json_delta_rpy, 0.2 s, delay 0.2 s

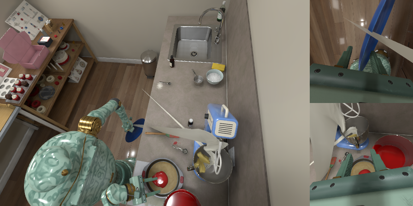R 461 13 1266, 75 34 -57, 41 -91 0, 46. L 27 440 630, -27 9 -96, 92 -27 -28, 46. Base. Camera 557 25 2130, -19 44 -88, 98 19 -12

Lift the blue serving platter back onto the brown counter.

{"left": {"position": {"x": 0.4, "y": 0.0, "z": -0.1}, "grip": 0.03}}
